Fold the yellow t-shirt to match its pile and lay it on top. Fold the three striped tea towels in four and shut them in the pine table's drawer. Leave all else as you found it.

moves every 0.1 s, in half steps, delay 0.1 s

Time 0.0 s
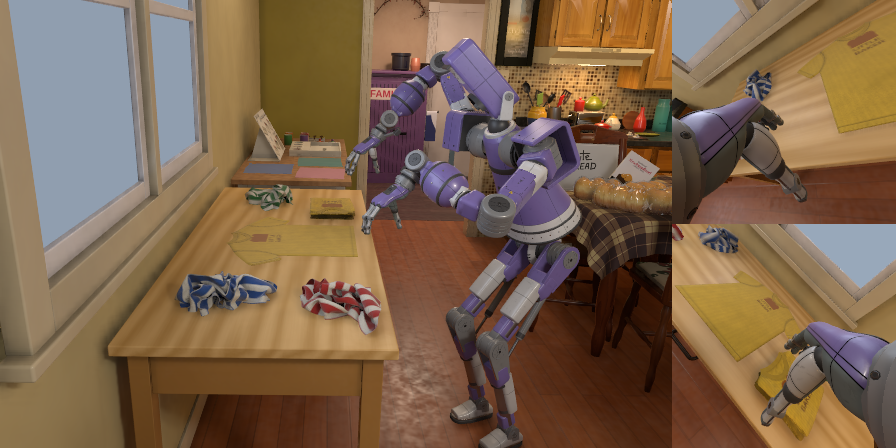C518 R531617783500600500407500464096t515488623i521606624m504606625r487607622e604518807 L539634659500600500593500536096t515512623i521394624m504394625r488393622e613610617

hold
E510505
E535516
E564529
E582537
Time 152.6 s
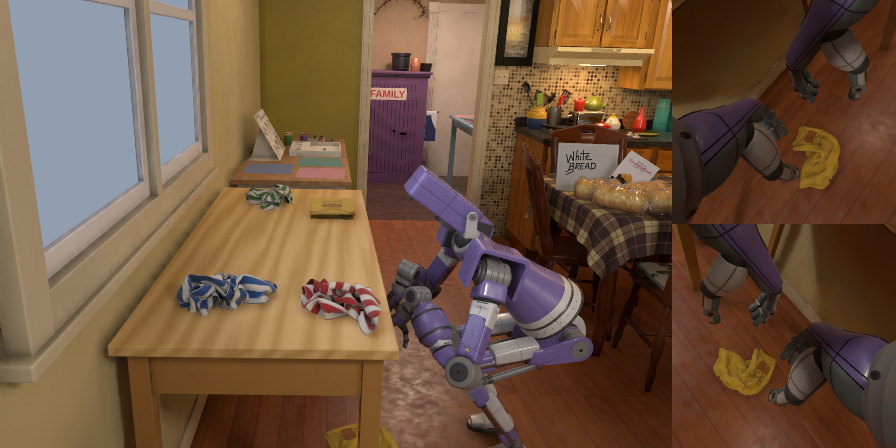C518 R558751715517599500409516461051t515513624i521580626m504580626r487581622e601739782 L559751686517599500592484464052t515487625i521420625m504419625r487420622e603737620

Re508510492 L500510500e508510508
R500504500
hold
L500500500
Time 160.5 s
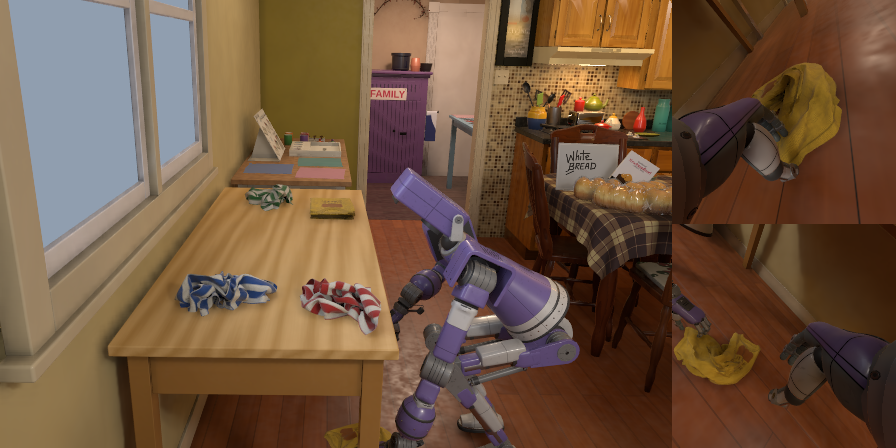C518 R557780740500600500407500464051t515513624i521580626m504580626r487581622e625724808 L551859660497600504555505416048t515484624i521422625m504422625r487421622e585743634

L528500507 B514502500
L528500507 B514503500
L524500504 B512503500
L518500504 B510502501
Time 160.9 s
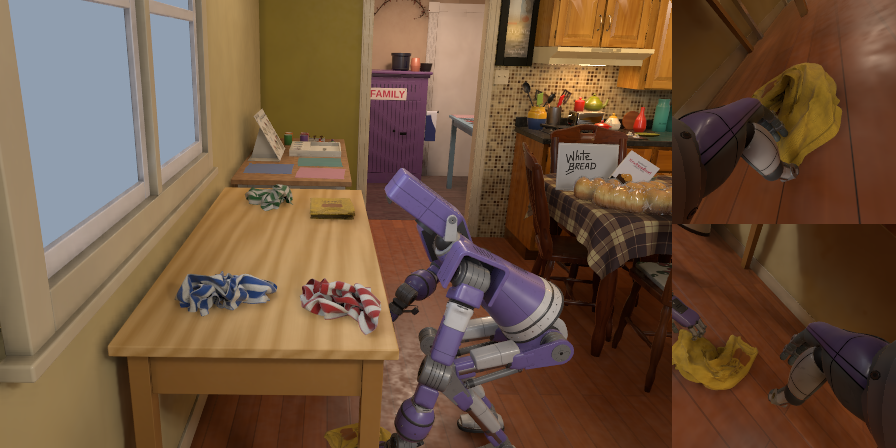C518 R551781739500600500407500464051t515513624i521580626m504580626r487581622e619724806 L551859660497600504555505416048t515484624i521422625m504422625r487421622e583743628

L512500502 B507501500
L506500502
hold
hold
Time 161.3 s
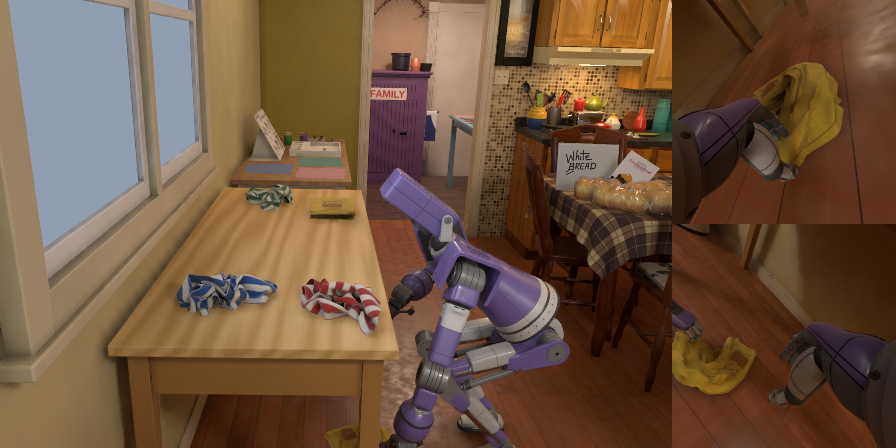C518 R548781738500600500407500464051t515513624i521580626m504580626r487581622e618724806 L550859660497600504555505416048t515484624i521422625m504422625r487421622e582743626

hold
hold
L500504500500494500500
L500510502498484498500
L500514504496476496500
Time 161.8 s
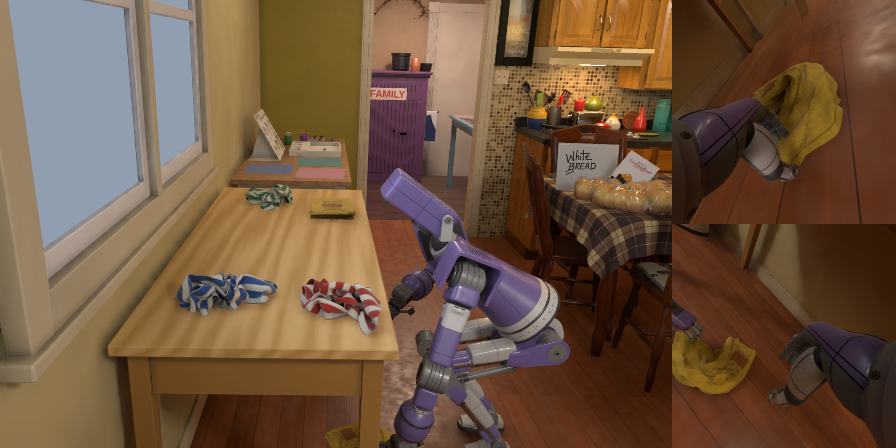C518 R549781738500600500407500464051t515513624i521580626m504580626r487581622e618724806 L551860660497600504557505418048t515484624i521422625m504422625r487421622e583743627

L500516504496472496500
L500514502498476498500
L502510502
L500506498498496500500
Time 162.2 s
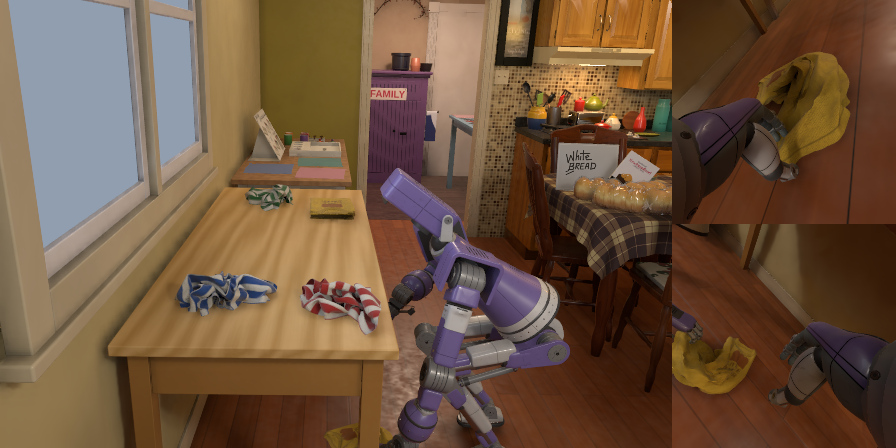C518 R549780738500600500407500464051t515513624i521580626m504580626r487581622e618724806 L550862660499600502570502429048t515485624i521423625m504422625r487421622e586745630

hold
L502504498m500499501
L502502498i499498500
L502500498i499500500r500504500
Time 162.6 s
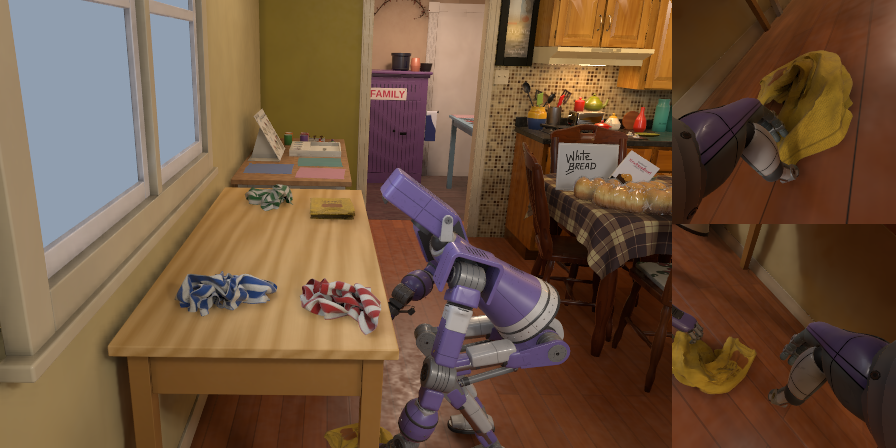C518 R549780738500600500407500464051t515513624i521580626m504580626r487581622e618724806 L550862660499600502571502429048t515486624i521423625m504423625r487421622e586745630

Lt501495500i500503500m500501500r500507500
Lt501489499i500507500m500503500
L500502498t500499500i500501500m500502500r500500499
Lt500497500i500502500m500502500r500501500
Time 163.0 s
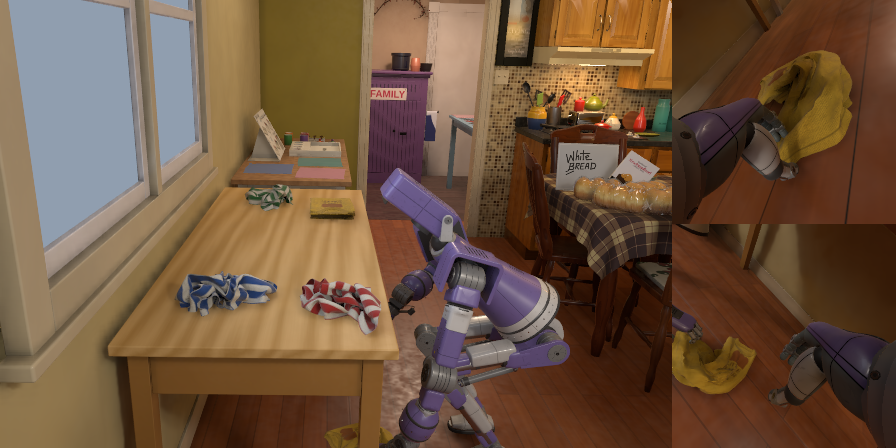C518 R549780738500600500407500464051t515513624i521580626m504580626r487581622e618724806 L550862660499600502571502429039t516478624i521426625m504423625r487427622e587745630

L500504498t500493499i500505499m500504499r500503500
hold
Lt500495499i500504500m500503500r500503500
Lt500494499i500506500m500503500r500503500
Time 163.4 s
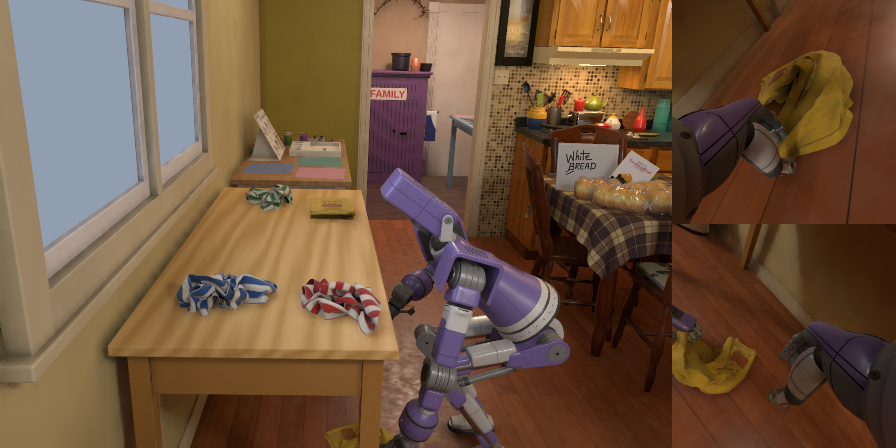C518 R549780738500600500407500464051t515513624i521580626m504580626r487581622e618724806 L550862661499600502571502429032t516474623i521428625m504426624r487429622e586745630

Lt500494499i500506499m500504500
Lt501490498i500509499m500505500r500503500
L504504496t501491497i500509498m500505499r500503500
L504504498t500492498i499508499m500505500r500503500
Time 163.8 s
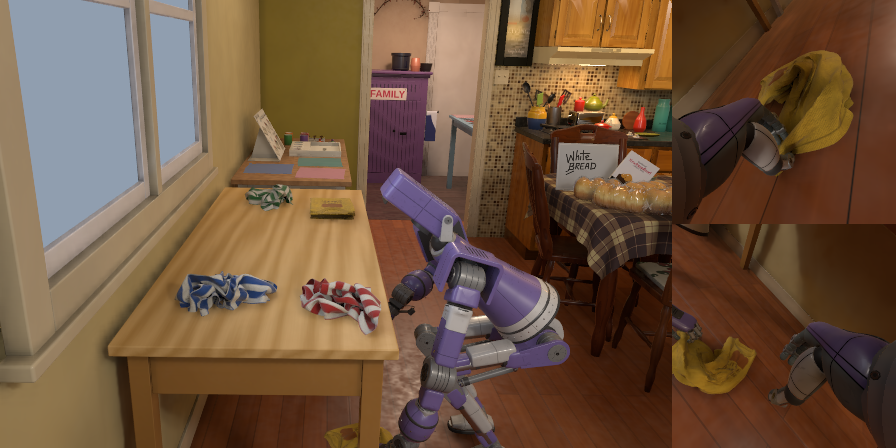C518 R549780738500600500407500464051t515513624i521580626m504580626r487581622e618724806 L550862660499600502571502430021t516467622i521432624m504430624r487432622e586745630

Lt500494499i499506499m500505500r500503500
Li500505499m500504500r500503500
Li500505499m500504500r500503500
Lt500497499i500505499m500504499r500504500
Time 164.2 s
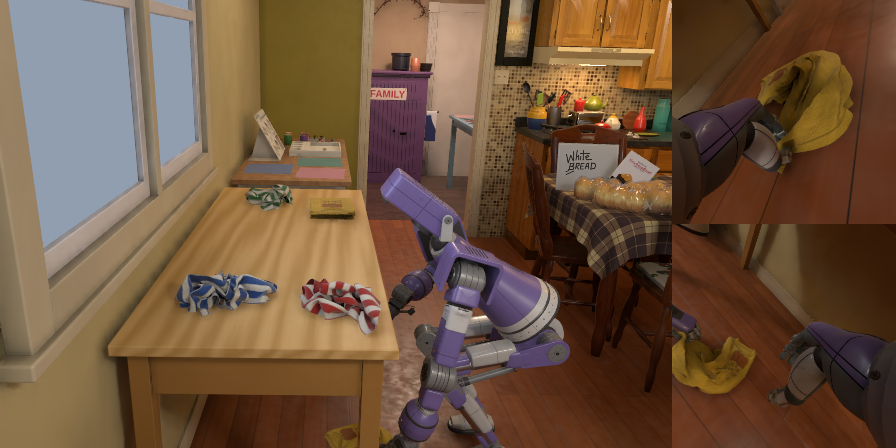C518 R549780738500600500407500464051t515513624i521580626m504580626r487581622e618724806 L550863661499600502571502429006t516458620i521439624m504435624r487436622e586745631

Lt500496499i500505499
L502504496m500503500r500503500
Lt500496499i500505499m500503500
Lt500496499i500506499r500502500
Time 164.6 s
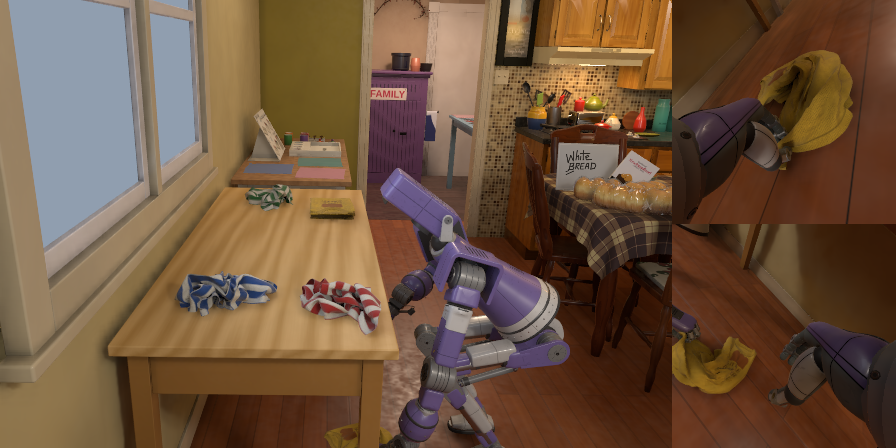C518 R549780738500600500407500464051t515513624i521580626m504580626r487581622e618724806 L550863661499600502571502429003t516458621i521441624m504438624r487440622e586745631

L504504496t500495499m500503500
hold
Lt500494498i499506498r500502500
L504504496t500493498i499507498m500503499
hold
L504502496
Lm500503500r500501500
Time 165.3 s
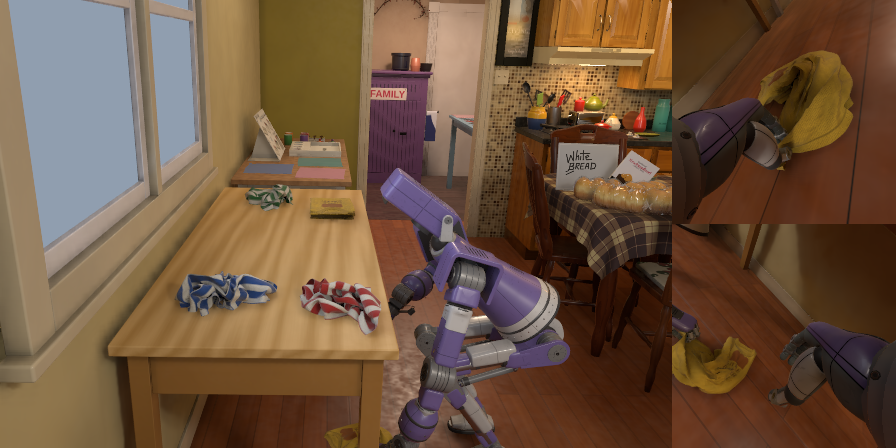C518 R549780738500600500407500464051t515513624i521580626m504580626r487581622e618724806 L550863661499600502571502429002t516458622i520441624m504440624r487443622e586745631

Lt501493497
Li500509497m500503499r500501500
Lt501492497m500503499r500501500
hold
L500500500500500500500
L504490500
L506474500498500498500
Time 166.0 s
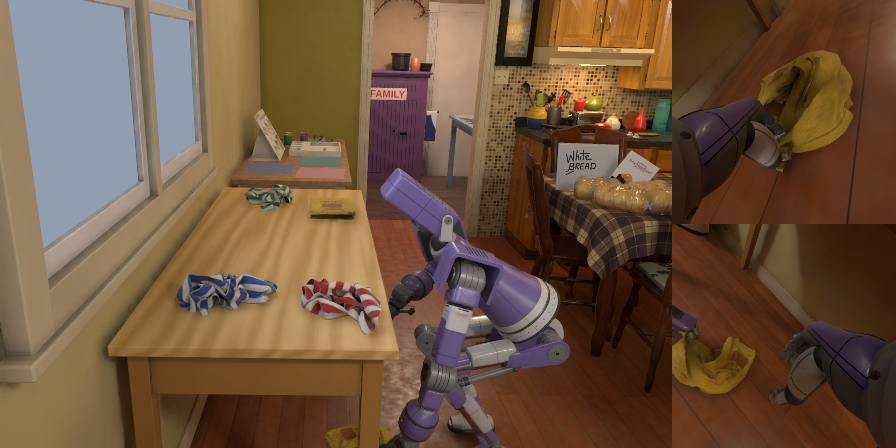C518 R549781738500600500407500464051t515513624i521580626m504580626r487581622e618724806 L550862661499600502571502430001t516458622i521441625m504442624r487445622e587745629

L508448504498498498500
L506422508
L502404508500498500500
L498400508498498500500
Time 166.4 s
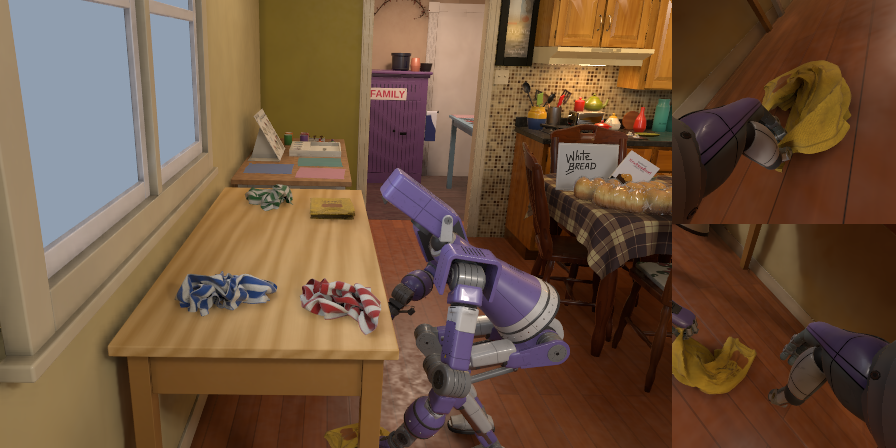C518 R549780738500600500407500464051t515513624i521580626m504580626r487581622e618724806 L552850661500600501572501430001t516458622i521441625m504442624r487445622e601741614

L498396508498496500500
L498398510500494500500m500503499
L498400510500492500500
L498402512500492500500
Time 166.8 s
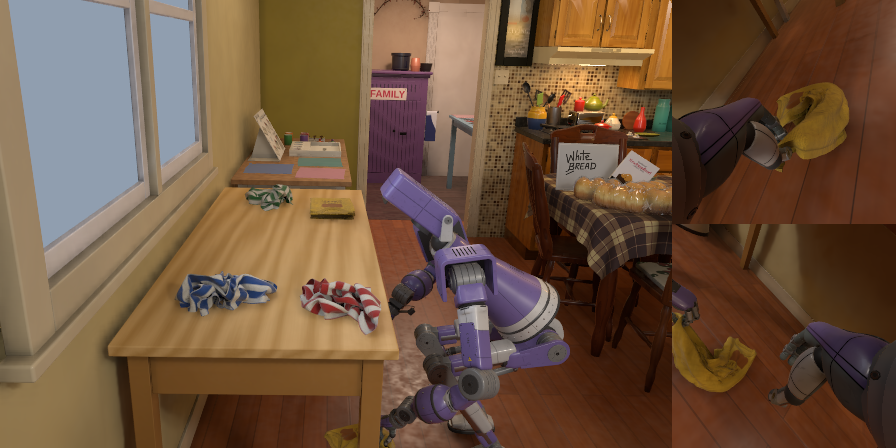C518 R549781738500600500407500464051t515513624i521580626m504580626r487581622e618724806 L551832663500600499573500432001t516458622i521441625m504442624r487445622e614738609

L496402514500492500500
L494400516502492500500r500501500
L494400516502490500500
L492402516500492500500
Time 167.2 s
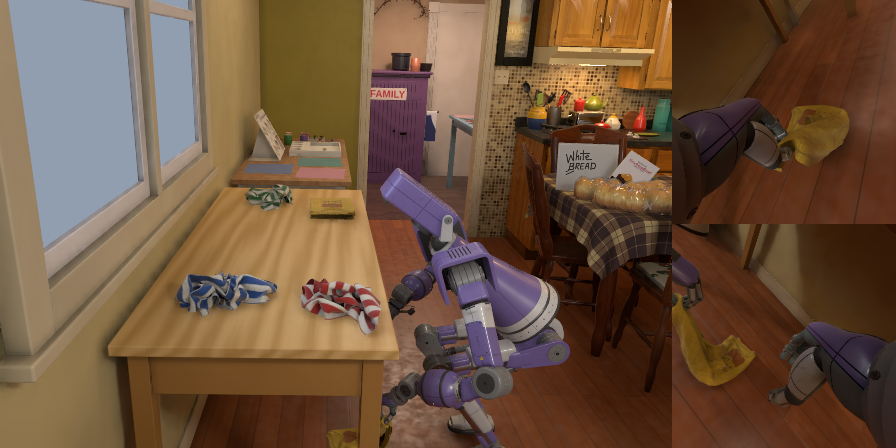C518 R549781738500600500407500464051t515513624i521580626m504580626r487581622e618724806 L551809665500600500578500437001t516458622i521441625m504442624r487445622e623734606

L490402518500492500500
L488400516500492500500
L490414514500492500500
L492430512500494500500
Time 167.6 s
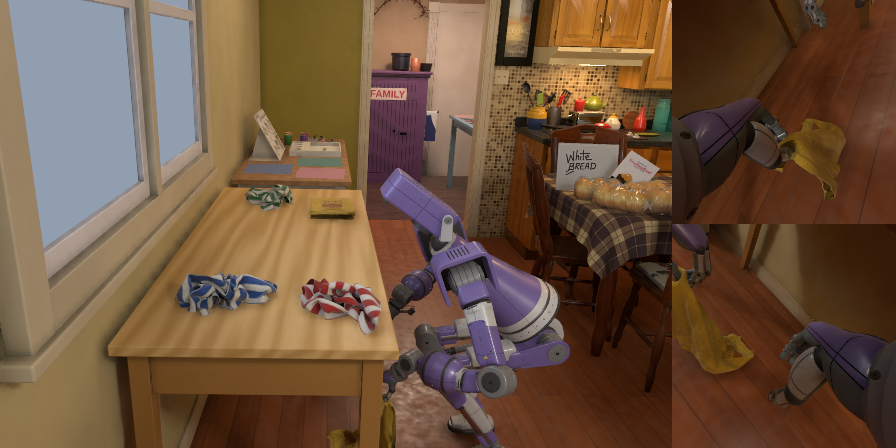C518 R549781738500600500407500464051t515513624i521580626m504580626r487581622e618724806 L549791668500600500581500441001t516458622i521441625m504442624r488446622e624733605

L494458508
hold
L500496502
hold
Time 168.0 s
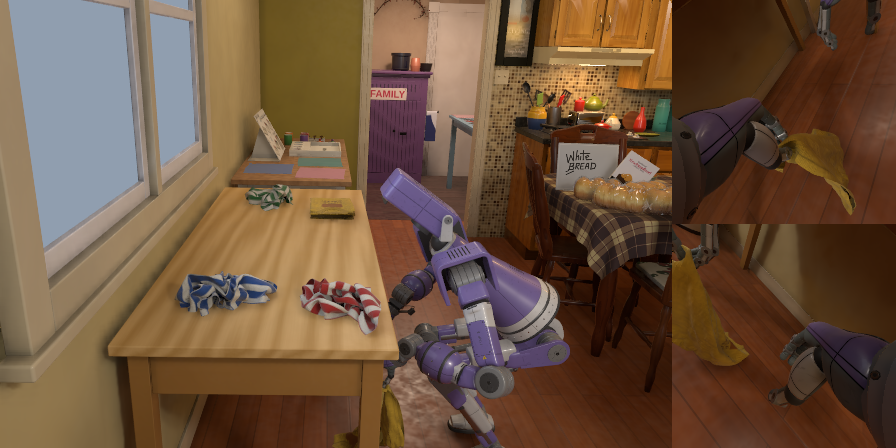C518 R549781738500600500407500464051t515513624i521580626m504580626r487581622e618724806 L547781670500600500583500444001t516458622i521441625m504442624r488446622e623734606

hold
hold
hold
B495500500
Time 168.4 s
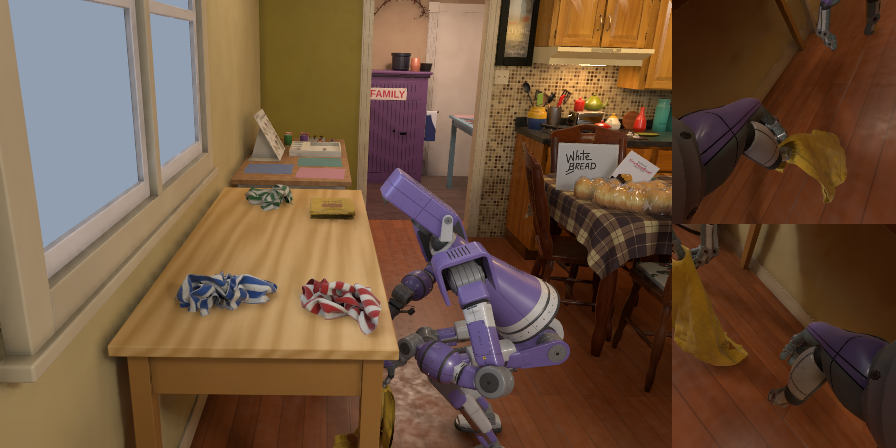C518 R549781738500600500407500464051t515513624i521580626m504580626r487581622e618724806 L548781670500600500582500443001t516458622i521441625m504442624r488446622e623734606

B483500500
B467499500
B453499499
B442498499
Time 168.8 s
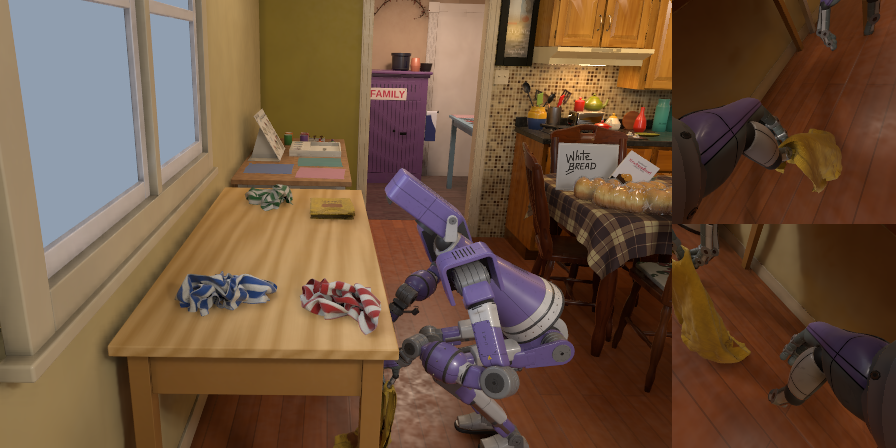C518 R557781738500600500407500464051t515513624i521580626m504580626r487581622e629724807 L556781670500600500582500443001t516458622i521441625m504442624r488446622e634734607

B438498499
L500500500 B441498499
B447499499
B457499500
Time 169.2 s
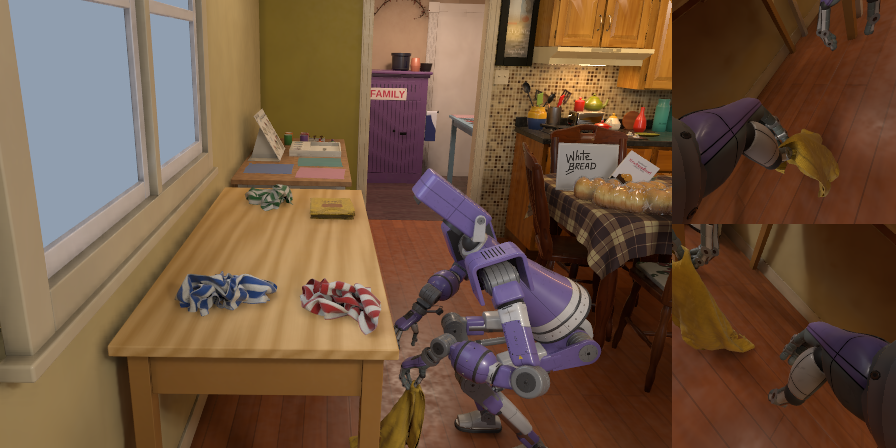C518 R582781740500600500406500465051t515513624i521580626m504580626r487581622e654724808 L581781672500600500582500443001t516458622i521441625m504442624r488446622e658734608

B473500500
B488500500
hold
hold
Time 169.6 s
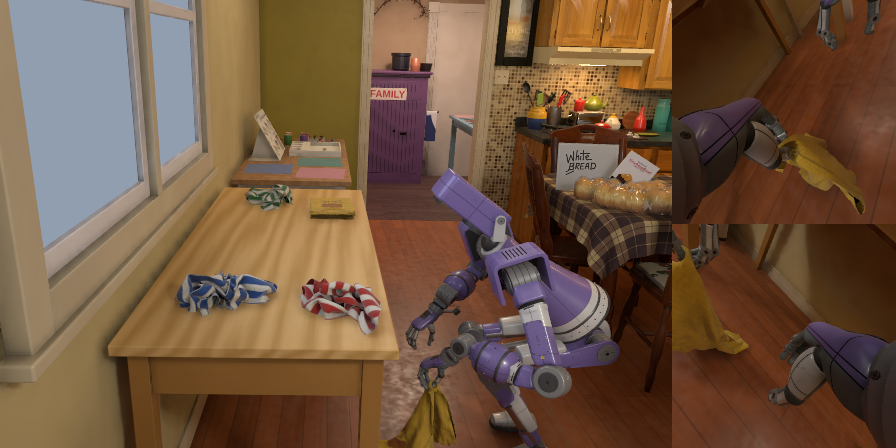C518 R592780740500600500406500465051t515513624i521580626m504580626r487581622e662724808 L591781672500600500582500443001t516458622i521441625m504442624r488446622e666734608

hold
hold
hold
hold
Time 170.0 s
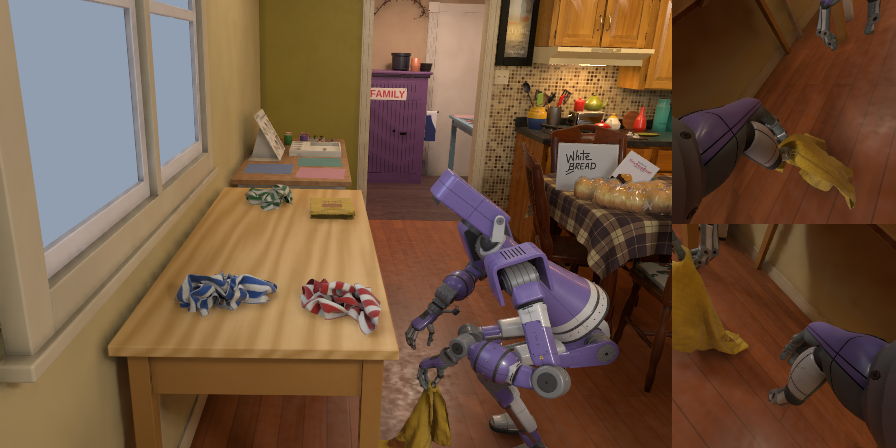C518 R592781740500600500406500465051t515513624i521580626m504580626r487581622e661724808 L590781672500600500582500443001t516458622i521441625m504442624r488446622e665734608

hold
R500498500 L500498500
R500494500e506498496 L500494500e500496500
R500486500e508496494 L500486500e500492500
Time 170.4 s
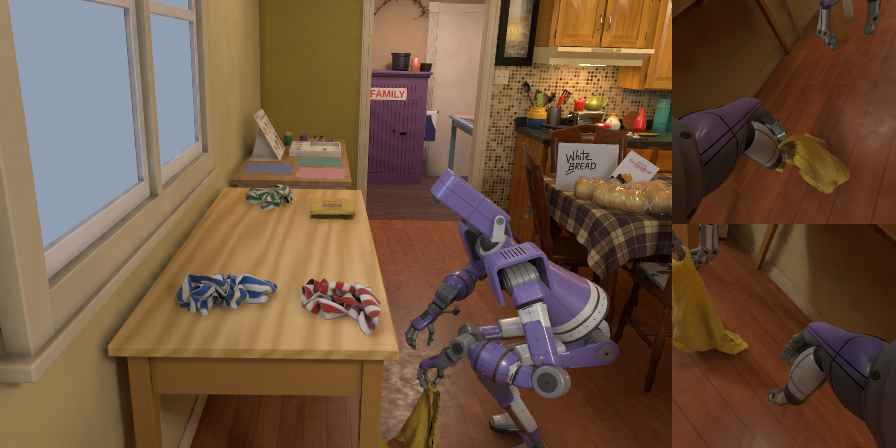C518 R592780740500600500406500465051t515513624i521580626m504580626r487581622e661724808 L590781672500600500582500443001t516458622i521441625m504442624r488446622e665734608

R502478500e510492494 L500478500e500486500
R500472500e508486496 L500470500e500482500
R500464500e508480496 L500462500e500476500
R500456500e506474496 L500456500e500470500
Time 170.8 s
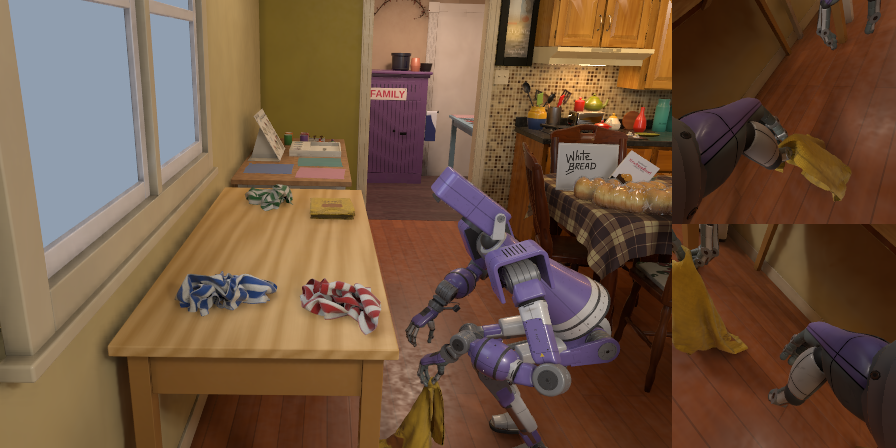C518 R592775740500600500406500465051t515513624i521580626m504580626r487581622e663721807 L590776672500600500582500443001t516458622i521441625m504442624r488446622e665730608

R500448500e506470496 L500450500e498466500
R500444500e506466496 L500444500e496464498
R500448500e506466496 L500446500e498462500
R498450500e506464496 L498448500e500460500
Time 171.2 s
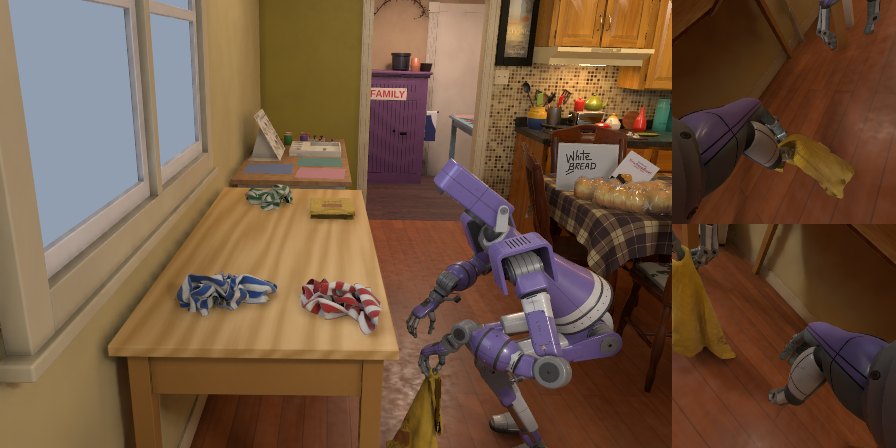C518 R592765740500600500406500465051t515513624i521580626m504580626r487581622e664714806 L591765672500600500582500443001t516458622i521441625m504442624r488446622e665723608

R498452500500500502500e504462496 L498450500500500502500e500458500
R500456500e506462496 L500456500e502458500
R500456500e506462494 L500458500e502458502
R500456500e504462494 L500456500e500458502
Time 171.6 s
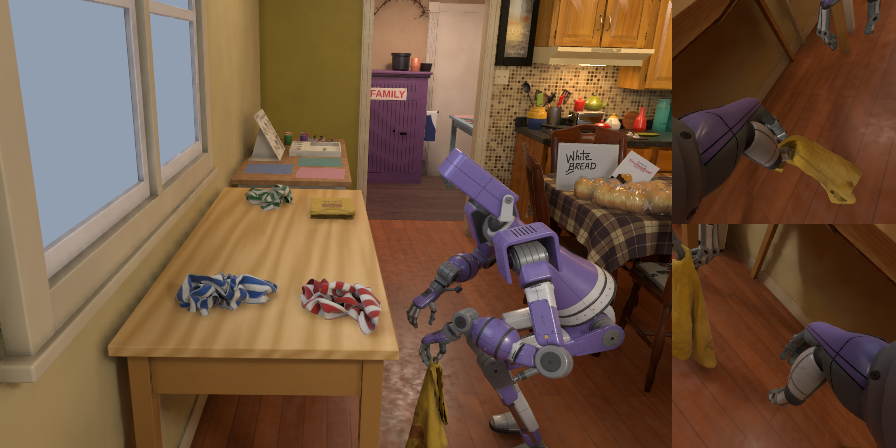C518 R592755740499600500407499465051t515513624i521580626m504580626r487581622e665706805 L590755672499600499582500443001t516458622i521441625m504442624r488446622e665714608

R498456500e504462494 L500456500e500458502
R500460500e504462494 L500460500e502458502
R500460500e504460494 L500460500e502456504
R500460500e506458494 L500458500e502454504
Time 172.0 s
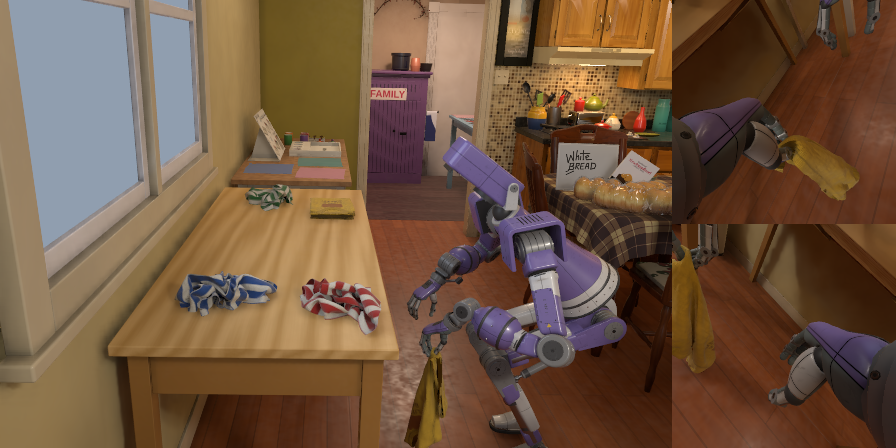C518 R592746740499600500406499465051t515513624i521580626m504580626r487581622e666698804 L590746672499600499582500443001t516458622i521441625m504442624r488446622e665705608

R500456500e506458494 L500456502e502454502
R500456500e504458494 L500456502e502454502
R500458500e504458494 L500458500e502454502
R500456500e504458496 L498454500e502454502
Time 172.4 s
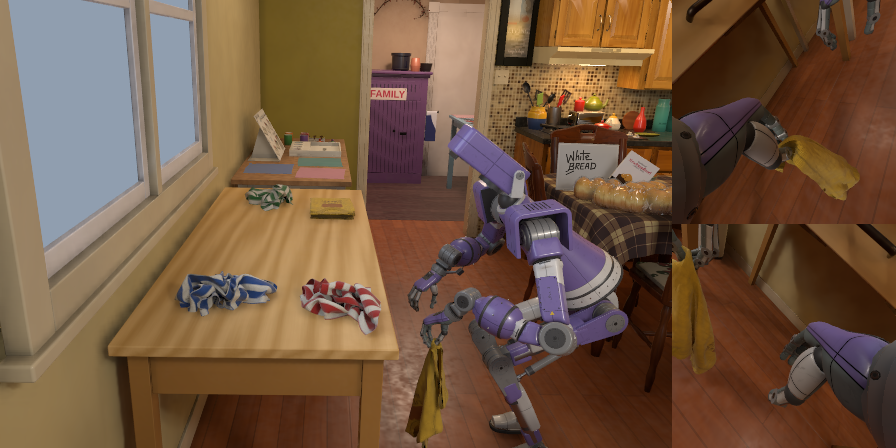C518 R591738740499600500406499465051t515513624i521580626m504580626r487581622e667692803 L590739672499600499582500443001t516458622i521441625m504442624r488446622e665698609

R500454500e504458496 L498454500e502454502
R500458500e504460496 L500458500e502456502
R500460500e504460496 L500458500e504456502
R500460500e504460496 L500458500e502456502
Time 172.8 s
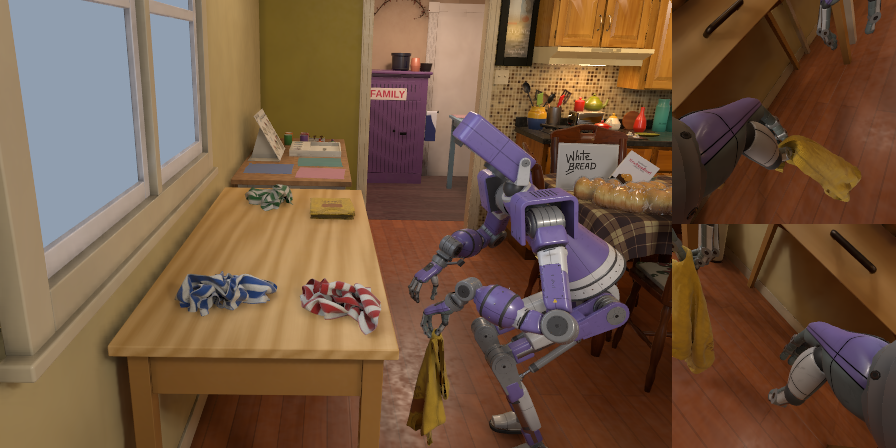C518 R591728740499600500406499465051t515513624i521580626m504580626r487581622e668681802 L590729672499600499582500443001t516458622i521441625m504442624r488446622e666687609

R500458500e504460496 L500460500e502456500
R500460500e502462496 L500462500e502456500
R500458500e502460496 L500456500e502456500
R500458500e502460496 L500458500e502458502
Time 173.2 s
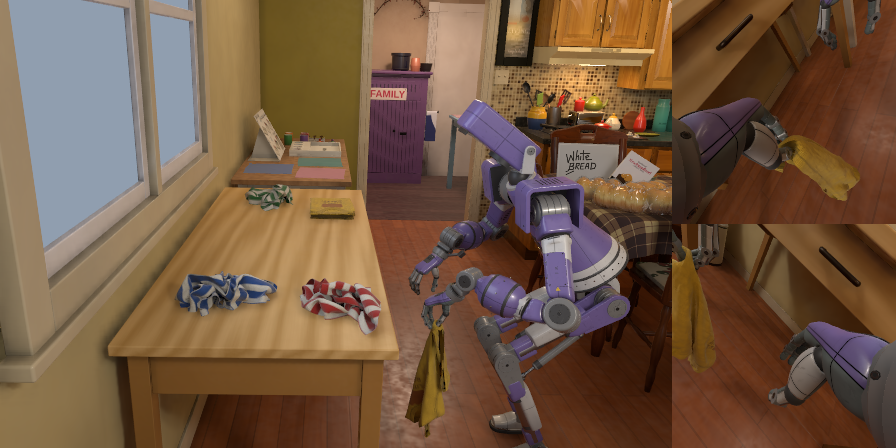C518 R591721740499600500406499465051t515513624i521580626m504580626r487581622e669675802 L590721672499600499582500443001t516458622i521441625m504442624r488446622e666680610

R500458500e502462496 L500458500e502458500
R500460500e502462496 L500460500e500458500
R500458500e502462496 L500458498e500458500
R500458500e500462498 L500458500e500458500
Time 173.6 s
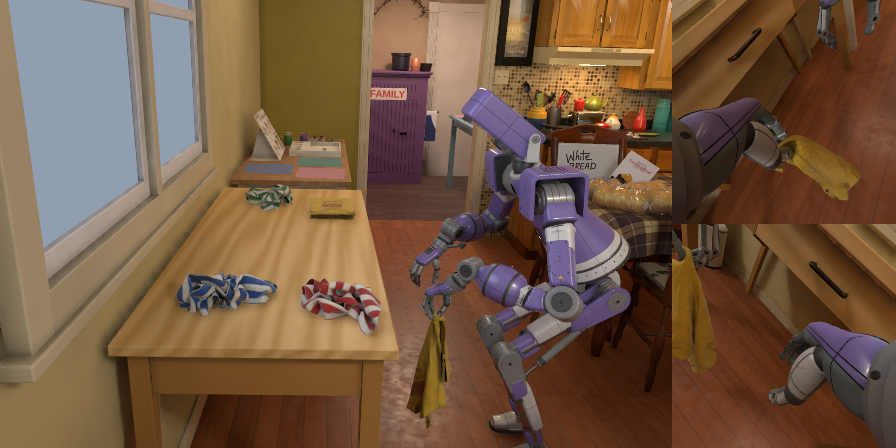C518 R591711740499600500406499465051t515513624i521580626m504580626r487581622e669665801 L590712672499600499582500443001t516458622i521441625m504442624r488446622e666669610

R500456500e500460498 L500456500e500458500
R500458500e500462498 L500458500e500458500
R500458500e500462496 L500456500e500460500
R500456500e500462496 L500456500e500460500
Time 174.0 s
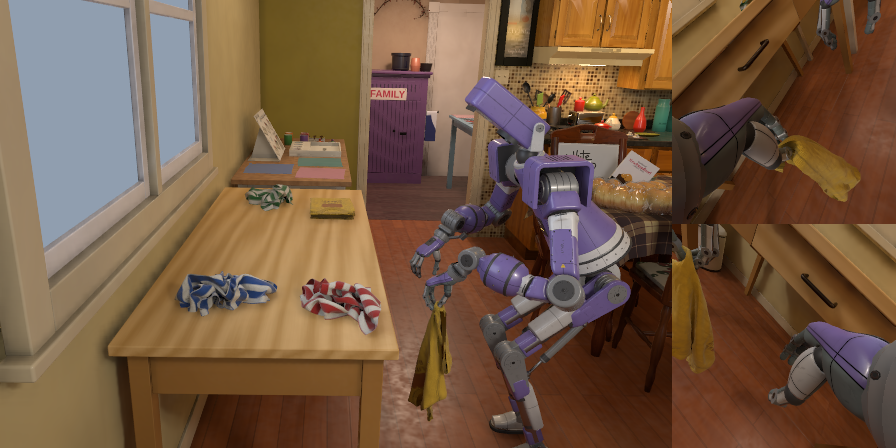C518 R591703740499600500406499465051t515513624i521580626m504580626r487581622e669659800 L590704672499600499582500443001t516458622i521441625m504442624r488446622e666663610

R500458500e500462496 L500458500e500460500
R500460500e500462496 L500458500e500458500
R500456500e500460496 L500454500e498456500
R500456500e502460496 L500456500e498456500
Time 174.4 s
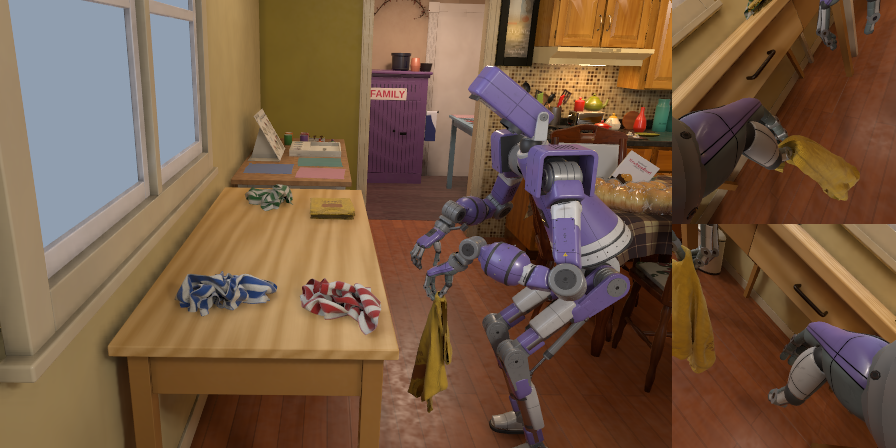C518 R591693740499600500406499465051t515513624i521580626m504580626r487581622e670649800 L590694672499600499582500443001t516458622i521441625m504442624r488446622e666652610

R500460500e502462496 L500462500e500458500
R500468500e504462494 L500468500e502460500
R502474500e504468494 L502474500500500498500e502464502
R502482500500500498500e504478496 L502480500e502474500
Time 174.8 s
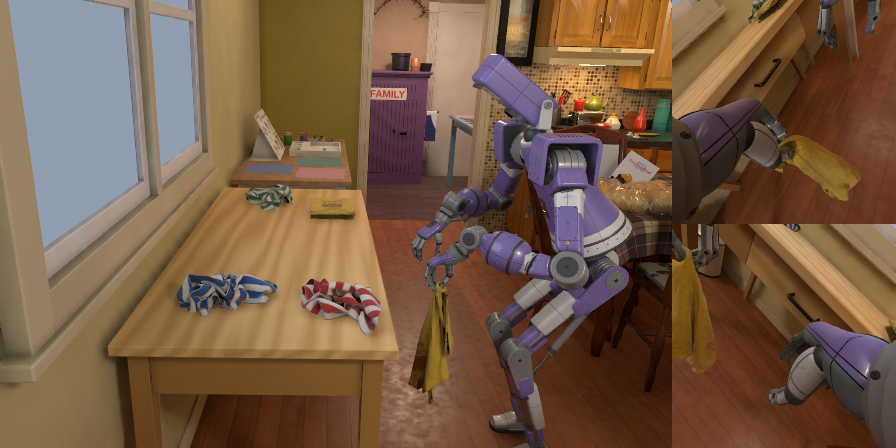C518 R591686740499600500406499465051t515513624i521580626m504580626r487581622e671641799 L590686672499600499582500443001t516458622i521441625m504442624r488446622e666644610

R502490500e502490496 L502488500e500488500
L500494500
L500498500
R500498500
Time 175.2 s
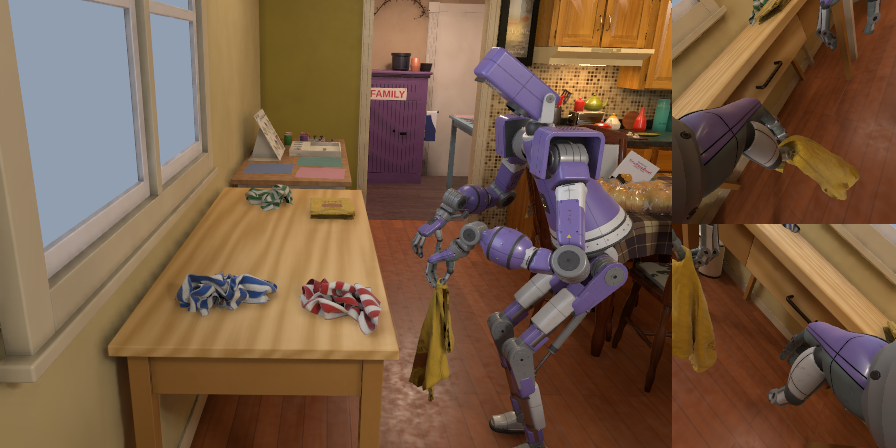C518 R592684740500600500406500465051t515513624i521580626m504580626r487581622e671640798 L590685672500600499582499443001t516458622i521441625m504442624r488446622e666642610

hold
hold
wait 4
R498490508500496502500 L496480500502500502500
R496480518498492506500t500499500i500501500m500501500r500501500 L492456502
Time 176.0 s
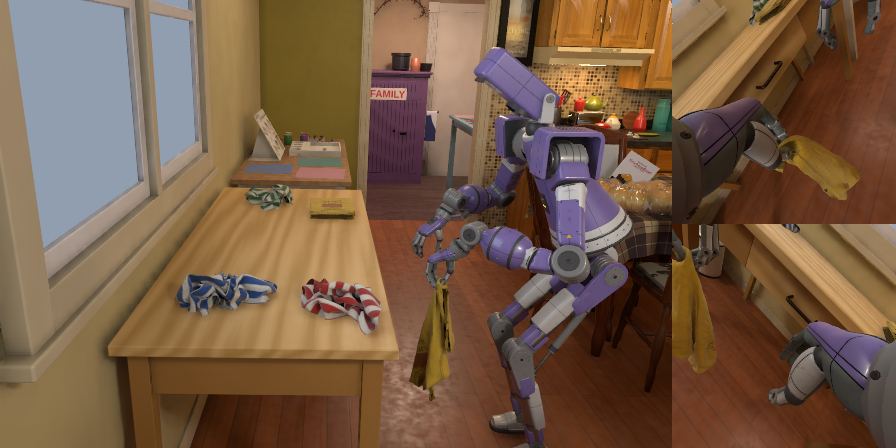C518 R592684740500600500407500464051t515513624i521580626m504580626r487581622e671640799 L590684672500600499582500443001t516458622i521441625m504442624r488446622e666642610

R492470530496488508500 L486430502504500504500
R491462536494486510500m500502500 L484412504506500506500
R489458540494484510500 L482404504506500508500
R491458538492482512500t500499500i500501500r500501500 L482402504506502508500
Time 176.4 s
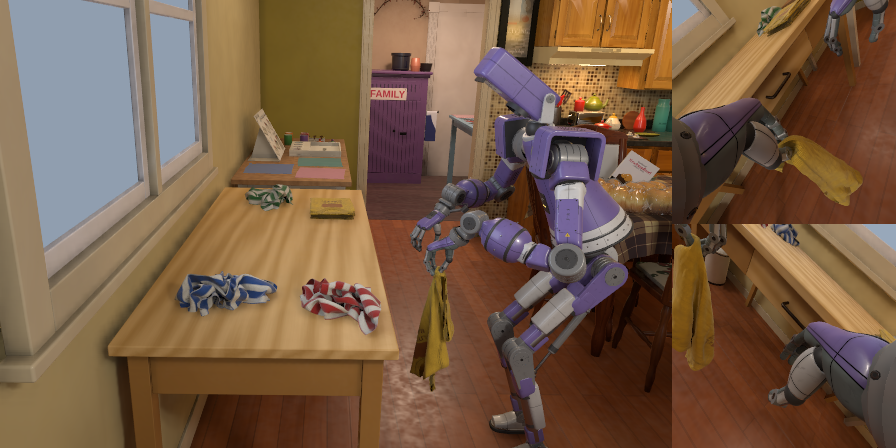C518 R590677746494600497410493456053t515513624i521581626m504581626r487581622e671630809 L587669673496600503582505443001t516458622i521441625m504442624r488446622e661640608

R491460534492482512500 L482404504504502506500
R492460530494482512500t500499500i500502500 L482402506504500506500
R492460526494484510500t500499500 L484404506506500506500
R492460522494484510500t500499500m500501500r500501500 L484402506506500506500
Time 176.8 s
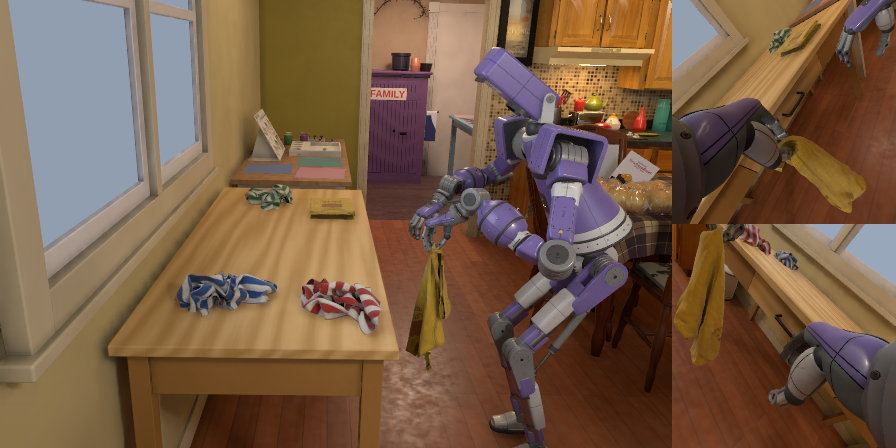C518 R588669753487599491417484446055t515512624i522582626m504582626r487582622e671616819 L584650674491599506582511443001t516458622i521441625m504442624r488446622e651637607

R494462518492484510500t500499500 L484402506506500506500
R494464514492482512500t500499500m500501500r500501500 L484402508506500508500
R494464508492484510500 L486406508508500510500
R496464504492486510500t500499500i499501500m500501500r500501500 L486406508508500512500
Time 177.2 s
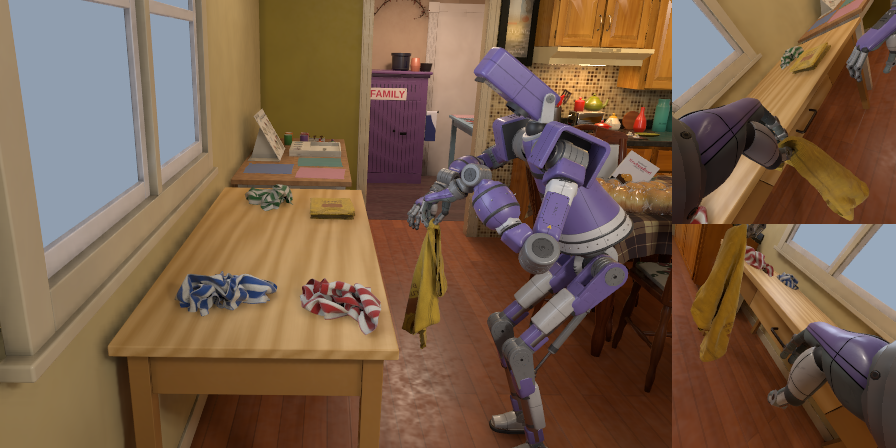C518 R586661756481597484426475437057t515511624i522583626m504583626r487583622e668601826 L580629675486598510581517444001t516458622i521441625m504442624r488446622e638632609

R498466500490486508500 L486406506508500512500
R498466500490486508500t500499500 L486404508510500512500
R496468502490488508500 L488412508510500512500
R496472502490490508500 L490420508508500512500
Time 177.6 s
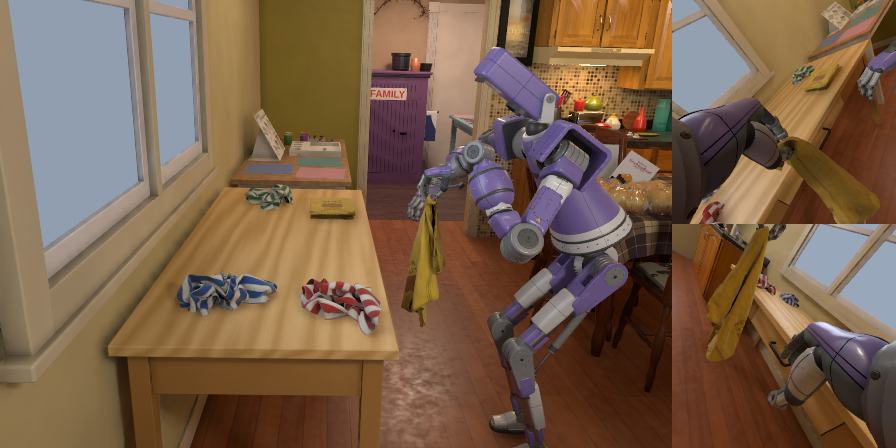C518 R585654756477594475435466432058t515510624i521583626m504583626r487584622e664587828 L577610677477596516579528445001t516458622i521441625m504442624r488446622e626625611

R496474500492490506500t500499500i500501500m500501500r500501500e498482504 L490422508508500512500
R496472498492488506500 L490420510508500510500
R498470496490488508500 L490416510510500512500e452460523
R498468496488488510500 L490410512510500512500e452456525
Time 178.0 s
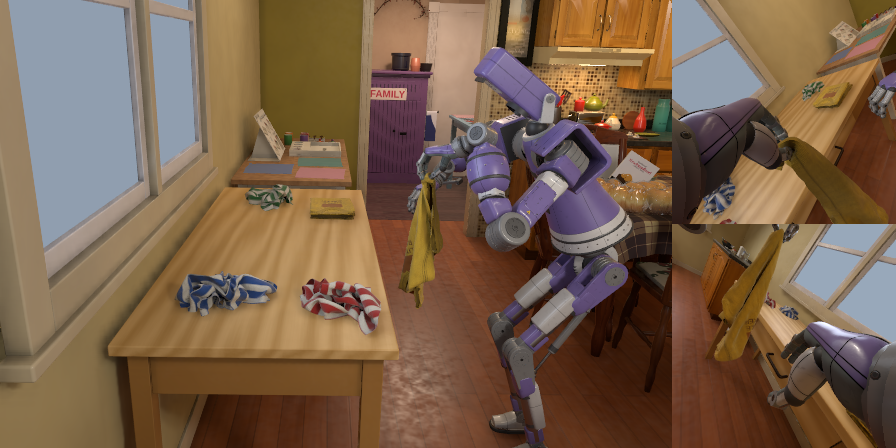C518 R584648755475591468441459430059t515510624i521584626m504584625r487585622e665586828 L575594679470593521576537447001t516458622i521441625m504442624r488446622e617618614

R498468496488488510500t500499500m500501500r500501500 L490404514510500514500e452450525
R498466494490486508500 L490402514510500514500t501491497e456438513
R500470492490486508500t500499500i500501500 L488408514510500514500e468430495
R498470488490486508500 L490406514510500514500e470430498
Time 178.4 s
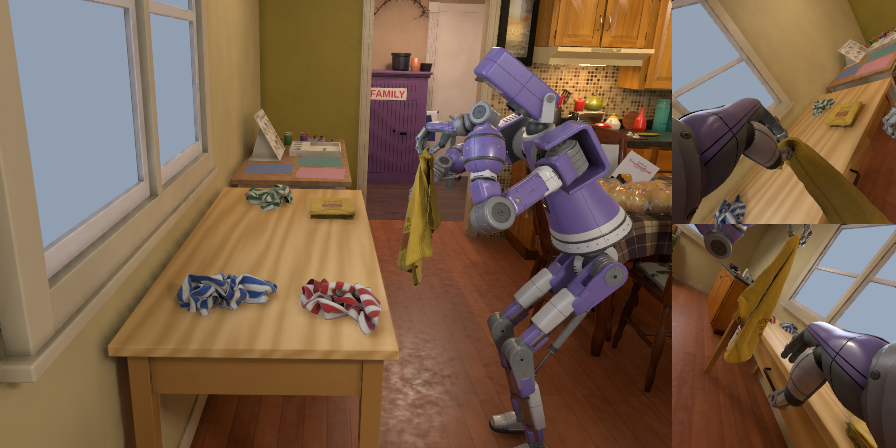C518 R584641754473587459451450428061t515509624i521584626m504585625r487585622e670596827 L572574682461588528572548450001t516457622i521441625m504442624r488446622e608605617

R498472488490488508500 L492410512510500514500
R500478488492490506500 L494426512508500512500i500509498
R500486492494494504500 L494450508506500508500
R500494494496496502500 L496476504i499510497m500504499
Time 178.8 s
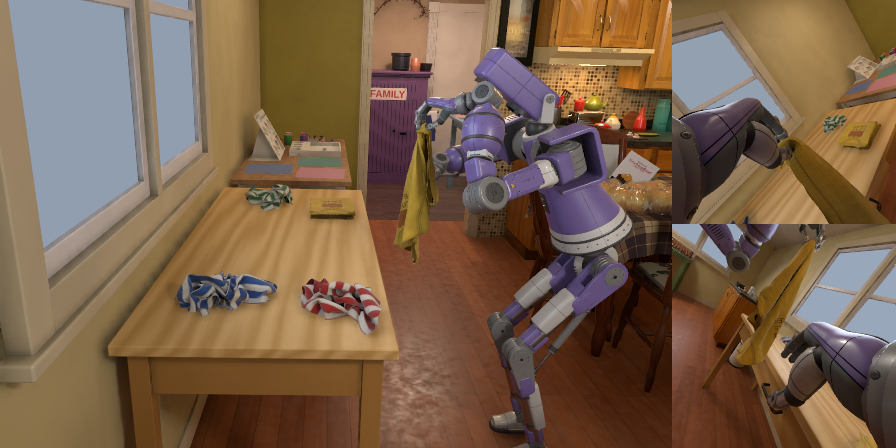C518 R584636751472583451459444428061t515509624i521585626m504585625r487585622e670601825 L570557685454583532568556453001t516457622i521441625m504442624r488446622e603595619

Lt501490496r500501500
L500498500
Li500510496
hold
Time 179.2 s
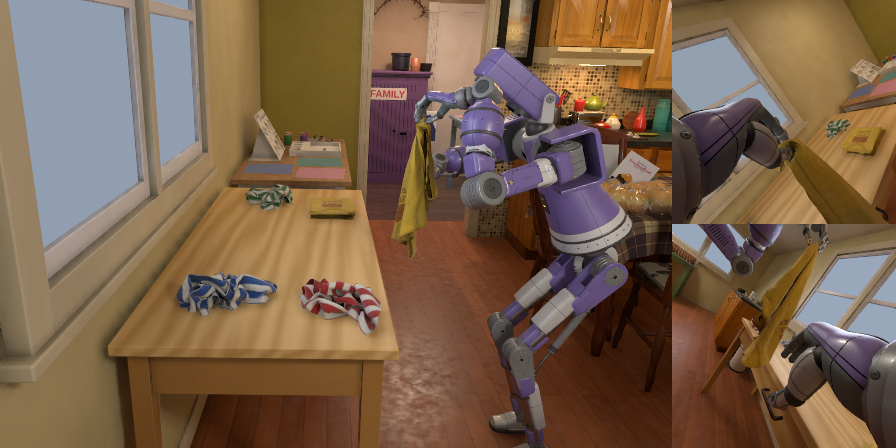C518 R584635751472582450460442428061t515509624i521585626m504585625r487585622e670602825 L570555685453582533567557453001t516458622i520442625m504442625r487446622e603594620

hold
hold
hold
hold
